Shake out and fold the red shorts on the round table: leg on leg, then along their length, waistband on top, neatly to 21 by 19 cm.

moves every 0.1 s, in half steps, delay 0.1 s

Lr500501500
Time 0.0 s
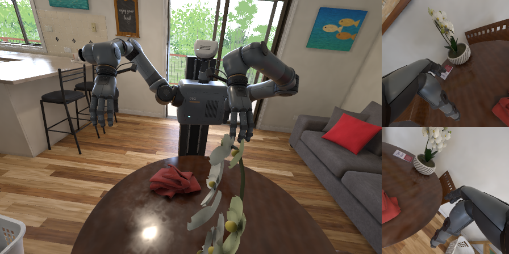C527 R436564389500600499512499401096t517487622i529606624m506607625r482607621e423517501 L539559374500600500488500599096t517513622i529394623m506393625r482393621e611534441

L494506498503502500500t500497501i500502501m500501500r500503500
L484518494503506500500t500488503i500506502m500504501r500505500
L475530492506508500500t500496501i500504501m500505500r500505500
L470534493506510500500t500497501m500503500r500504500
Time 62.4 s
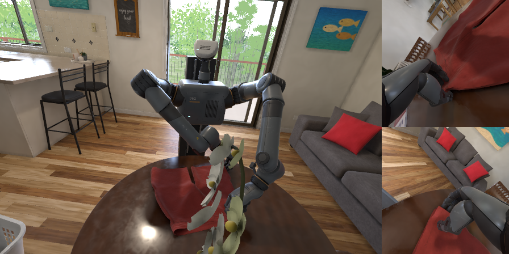C527 R554641427500600500597500524032t517523623i526571625m506572625r485570621e460541418 L556641357500598482595506532028t517474623i526430624m506429624r485430621e590536433

Rt500506499i500496500r500496500 Lt500498500i500502500m500503500r500504500
R496500499t501515496i499491498m500494499r500496500 L496500499t500502501i500503500m500504500
R496500499t503528490i499484495m500491497r500495500 Lt500499500i500502500m500501500r500504500
R496500499t503527489i499484494m500490497r500496500 L496500499t502483495i499510498m500505499
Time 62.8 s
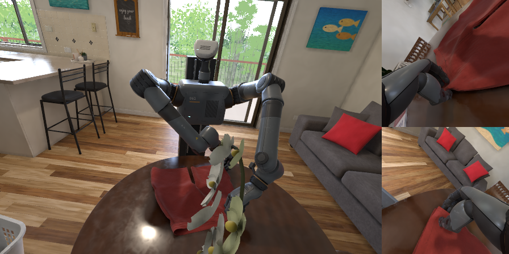C527 R553641427500600500597500524005t518541619i525559622m506564623r486565621e459541418 L555641357500598482595506532020t517470623i525434624m506433624r486434621e589536433

R496500499t502518492i499488496m500492498r500496500 L496500499t503470488i499516495m500508497r500503500
R496500499m500495499r500496500 L496500499t503474489i499515495m500508497r500502500
R496500499t502516493i499487496m500496499r500496500 L496500499i499512496m500507498r500503500
Rt503517493i499486495m500495499r500496500 L496500499t502483492r500503500
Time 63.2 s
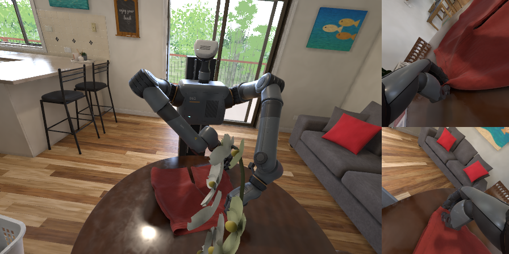C527 R552641427500600500597500524000t518544618i525559623m506559622r486560621e459541419 L554641357500598482595506532001t518456619i525440623m506438622r486437621e589536433

R497500500t503517492i499485495m500494499 L496500499t502483492m500507499r500503500
R496500499t503518491i499484494r500497500 Lt502481491i499515495m500507498r500503500
R496500499i499483494m500493498r500497500 L496500499m500507498
R496500499t503519491i499482494 L496500499t503480490i499516494m500508497r500502500
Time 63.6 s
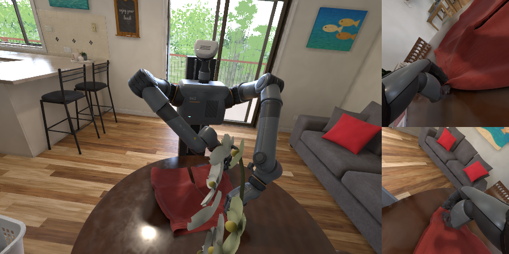C527 R551641426500600500597500524000t517545619i525559624m506558623r487556621e458541419 L553641357500598482595506532000t518456620i525439624m506439623r486441621e588536433

Rm500493497 L496500499i499517494r500502500
R497500500t504520490i499482493m500493497r500498499
Rt504522489m500492497 Lt503479490
Ri499482492r500498500 Lm500508497r500501500
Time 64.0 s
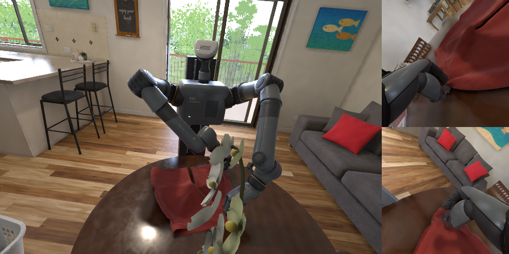C527 R551641426500600500597500524000t517545620i524558624m506557623r487554621e457541419 L553640356500598482595506532000t518456620i525440624m506440623r487443621e588536432

hold
Ri498481492m500492496r500498500 Lt503478489i499518493r500501500
Lr500501500
Lm500509497
Lr500501500
R500498500m500491497
R500486500498500499500 L500494500498500499500t503477489i498519493
R498472499500500497500t504523489 L498484499r500501500
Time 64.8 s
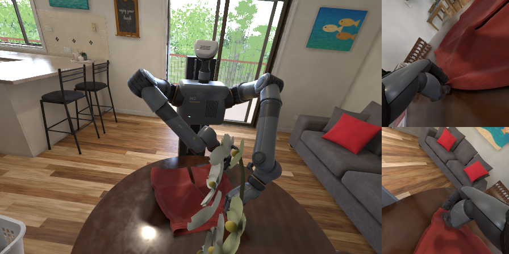C527 R551640426500600500597500524000t517544620i524558625m506556624r487552621e457541419 L553640356500598482595506532000t518456620i525439624m506441624r487445621e588536432

R496462499501500496500i498481492m500491496 L497476500497500500500m500509496
R492458501501500496500r500499500 L496470499494500500500t503476488i498520492r500501500
R488452498502500494500t504523488i498480491 L493466499m500510496r500501500
R484446497502500494500t504524488 L490464499496502499500
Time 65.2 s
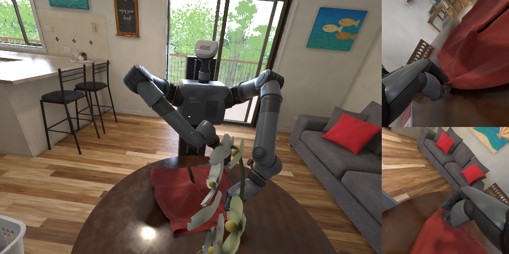C527 R549631426504600501597496524000t517545621i524558625m506556624r487551621e451537422 L552634356500598479595506532000t518455621i525439625m506441624r487446621e588531435

R478444495502500494500r500499500 L487464497496502499500i498521491r500501500
R473442495501500493500 L483462496494500500500
R467444493502500491500i498479491m500490495 L480462496494500500500
R460446492504500493500 L475462495494502500500
